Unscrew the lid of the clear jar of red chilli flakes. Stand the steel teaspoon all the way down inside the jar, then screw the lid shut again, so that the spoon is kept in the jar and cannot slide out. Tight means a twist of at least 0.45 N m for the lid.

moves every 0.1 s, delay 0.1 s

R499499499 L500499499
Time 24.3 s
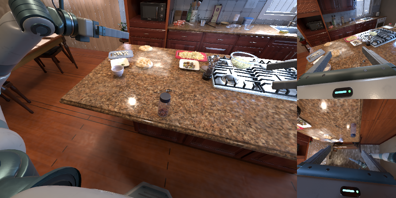C546 R605550330424547545446494416128e662579240 L468535389556535575581497441128e362556317

R497501501498502501500 L502503497500501500500
R492505504496504502500 L505509494500502501500
R484513509490510504500 L511520488499504502500
R474521516485515507500 L518532482498506503500
R466527522479521509500 L524544476498508503500
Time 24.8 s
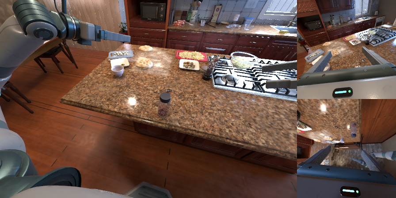C546 R602553332426548547441486420128e662579240 L471539387558536573579498439128e361557316

R460532526476524511500 L528551473497509504500
R457534527475526513500 L530555471497510504500
R456535528476528514460 L530557470497510504500
R455536528476529515500 L531557469497511504500
R455535528477529515469 L531557469497511504487
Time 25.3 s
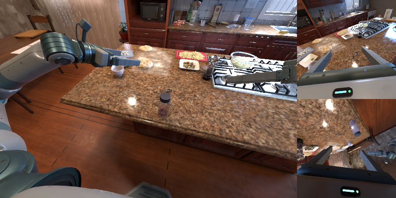C546 R586567343435553554424453455101e660581245 L482561377564542564571500429128e362563316

R455535528478529516500 L531556469497511504500
R455535529479530517500e473525541 L531557469497511504495
R457534528480530517500 L531557469498511504500
R459533526482529516500 L531557470498511503500
R466527521485524514500 L531557469498511503500
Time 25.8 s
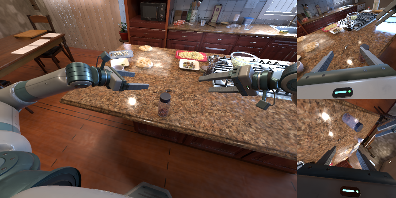C546 R568582355446558561429429505085e652589259 L495584365571548552559501419110e366574318

R474521516489519510500 L531556468498511503500
R484512509493512507500 L530554469498511503500
R492506504 L529552470498510503500
L525544475498509503500
R499500499 L519533480498507502500e515525500
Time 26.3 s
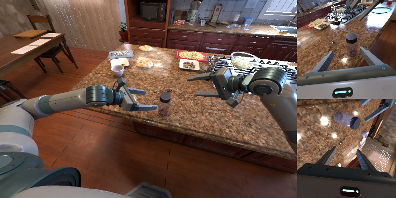C546 R559589361452560564442424528085e642597269 L507607353576552540546500411110e373588318

L512521487e510516500
Le505509500
hold
hold
hold
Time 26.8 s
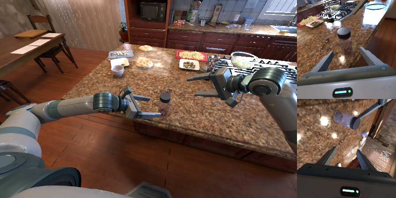C546 R559589361452560564442424528085e642597270 L511614349577554535542500409110e377594318

hold
hold
R500498498
L500498498
R501498498
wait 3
R499499499499500500500 L501500500
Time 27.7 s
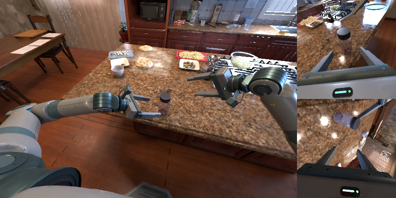C546 R559588361452560564442424528085e642597270 L511614349577554535542500409110e377594319

R497500498498501499500 L505503501
R494501498495502499500 L510507504500500500489
R489503497491504498500 L519513508
R483504497486506497500 L527520513500500500485
R478505497483507497500 L534524516
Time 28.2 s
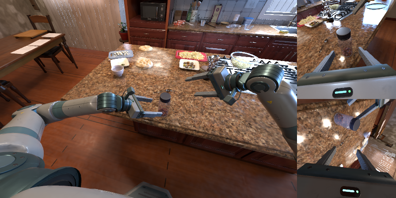C546 R557589360455565562442426535085e641595273 L515617351577554535542500409089e379597320

R476505497481508496500 L536526517501500501490
R475505496480509495500 L534524515
R475505495480510494500 L529520512
R475505494480511494500e469469543 L521514508500500500500e522515503
R475505494480511493496e473462539 L513509505
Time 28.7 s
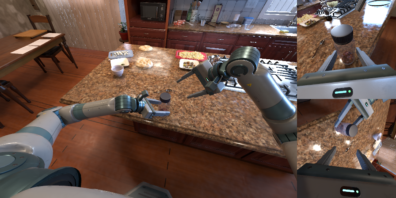C546 R547592359466582546444443560085e630588290 L528627357576554535542500409079e393606324

R475504494481511493500e474457536 L507504502
R476504494481511492500e473456534 L503501500
R476504495482512492500e471455532
R476503495482512491500e468458530
R476503494482512491500e465459528
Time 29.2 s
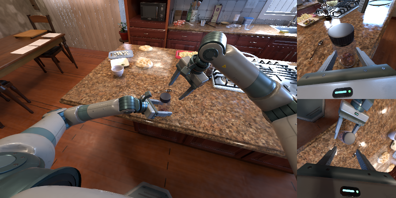C546 R537595358481595526451468581081e619572305 L531629358577554535542500409079e397609324

R476502494483512491500e464460525 L500499499500500500471
R478502494484512491500e464461522
R480502494486511491500e465462519
R484501495489509493500e471470514 L501499499
R488500496492507495500e478476510
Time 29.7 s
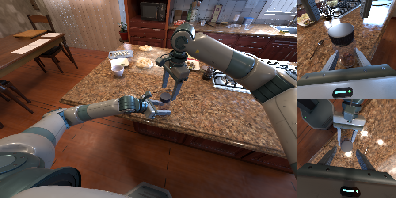C546 R529596356495600507462492592081e605555316 L531629358577554535542500409064e397609324

R494499498496504497500
hold
hold
hold
R500503498500500500497
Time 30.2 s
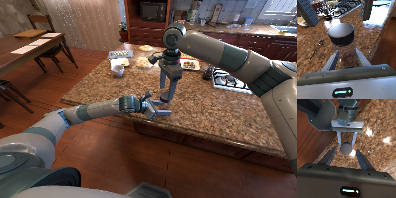C546 R526596356500600500468500595081e599548318 L531628358576554535542500409064e397609324

R501508498e502499500
R501516498500500500492e504496498
R501521499500500500491e507493497
R501521499e505498498
R501516499
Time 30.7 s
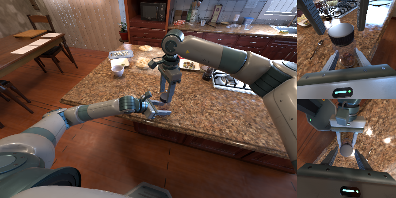C546 R526602355501600500468500595069e600548318 L531629358576554535542500409064e397609324

R501509499
hold
hold
R501500498500500501471
hold
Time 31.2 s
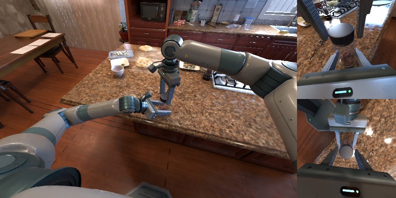C546 R526605356500600500468500595069e601548317 L531629358576554535542500409064e397609324

hold
hold
R501499499501499500500
R501499499501492500500
R501499499500483500500
R501499499500469500500
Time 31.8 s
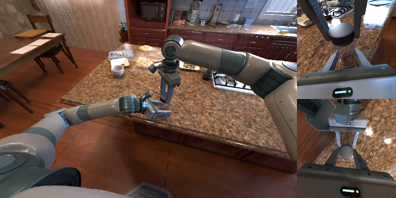C546 R526605355500600500467500594054e601548317 L531629358576554535542500409064e398609324

R501499499500455500500
R500499498501442500500
R500499498501433500500
R500499499500429500500
R500499499500428500500
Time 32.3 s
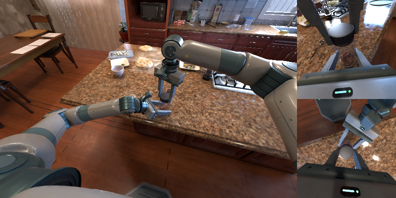C546 R526605355500600500425500566054e601548317 L531629358576554536543500410064e397609324

R500499499500427501500
R500499499500427501500
R500499499500427501500
R500499499500427501500
R500499499500427501500
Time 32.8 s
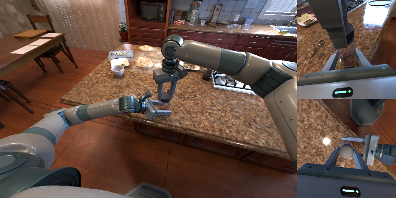C546 R526605355501600500408500461054e601548317 L531629358577554535542500409064e397609324

R500499499500427501500
R500499499500427501500
R499499499500427500500
R499499498500427500500
R499499498500427500500
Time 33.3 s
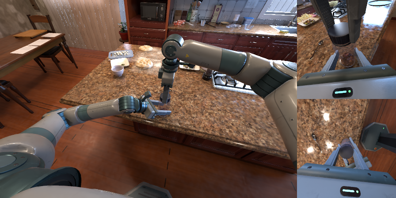C546 R526605356500600500486500401054e601548317 L531629358577554535542500409064e397609324

R499499498500426501500
R500499498500426501500
R500499498499427500500
R500499498500427500500
R500499498500427500500
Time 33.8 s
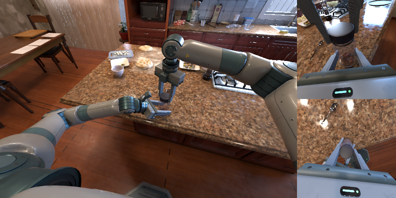C546 R526605356500600500578500437054e601548317 L531629358577554535542500409064e397609324

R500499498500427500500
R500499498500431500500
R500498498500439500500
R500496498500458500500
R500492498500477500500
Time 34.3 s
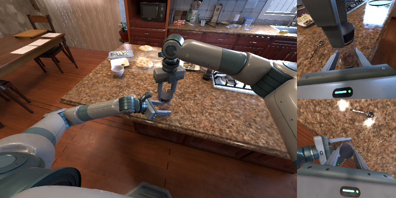C546 R526604356500600500595500530054e601548317 L531629358577554535542500409064e397609324

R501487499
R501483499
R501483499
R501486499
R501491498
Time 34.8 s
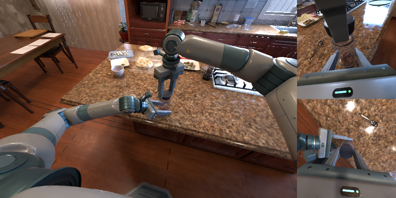C546 R526600356500600500587500549055e601545317 L531629358577554535542500409064e397609324

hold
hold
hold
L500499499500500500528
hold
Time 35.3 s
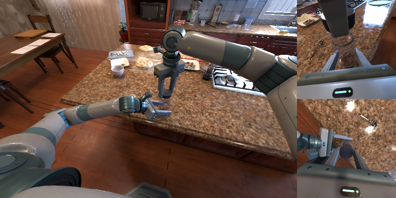C546 R526598355500600500587500549055e601544317 L531629358577554535542500409064e397609324

hold
hold
R502499499 L500498498
R508499499 L495495496
R517499499 L488490492
R531499498 L476482487
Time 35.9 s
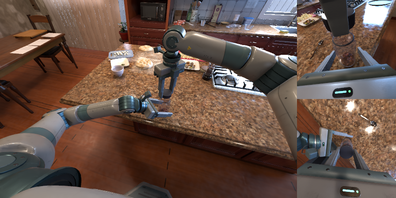C546 R526598355500600500587500549054e601544317 L531629358577554535542500409092e397609324

R545499498 L466475483
R557499498 L457472484496497499500
R564499498 L454473489491495497500
R565499498 L453480501483490494500
R561499498 L455487511476486492500
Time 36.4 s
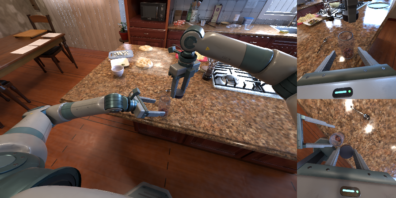C546 R541598355500600500587500549054e615545310 L519621353576554535543498410092e383600320

R549499499 L458493520470482490500e466473482
R536499499 L461495524467480489500e474476485
R521500499 L465497526466479489500e480481488
L469498526466479490500
L474500526467479490500
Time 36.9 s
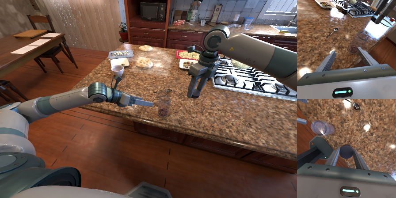C546 R562598355499600500587501549054e627546302 L500616361576558531560457433092e368587314

R501499498 L478500526467478491500
L482501525467478491500
L487502525467477492500
L492502524467477492500
L496503524467477493476
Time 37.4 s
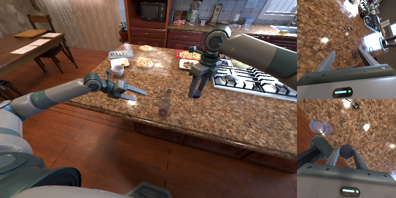C546 R563598355500600500587500549054e628546302 L491617372575561525566427482092e366584313

L500504524467477493500
L504505524467476493463
L508506523467476494500
L512506523467476494500
L517507523467475495500
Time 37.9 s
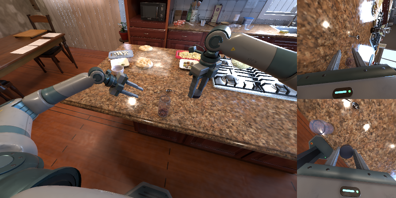C546 R563598355500600500587500549054e628546302 L490619381574564520556424533046e373587318

L521508523468475496500
L525509522468475496500
L529509522468475497500
L534510521468474497500
L538510521468474497500
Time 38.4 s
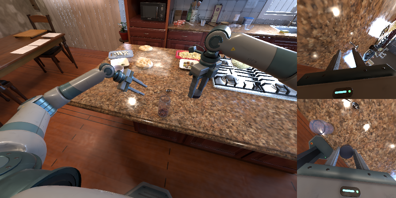C546 R563598355500600500587500549054e628545302 L499623392572568514529452583046e386592328

L540511520469474498500
L539511519472476498500
L533508514478481499500
L524506510484486499500
L514502505491492500500
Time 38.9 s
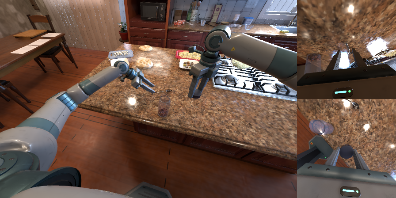C546 R563598355500600500587500549054e628545302 L513627399571570509498489599046e404595337

hold
L502499500499498500500
hold
hold
hold
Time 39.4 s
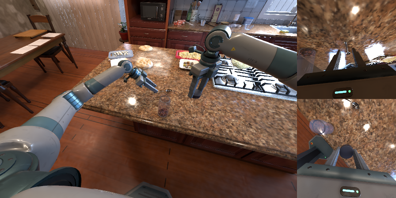C546 R563598355500600500587500549054e628545302 L517628402570571508488500599046e408595339

L500502499500500500497
L500506499500500500482
L500511499
L500515499500500500496
L499516499
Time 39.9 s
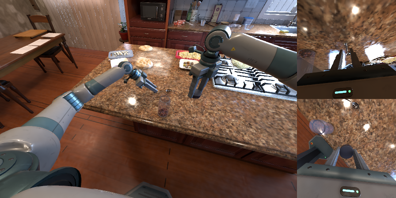C546 R563598355500600500587500549054e628545302 L517631402570571508488500599024e408596339

L500514499
L500510499
L500506499
L500503499
hold
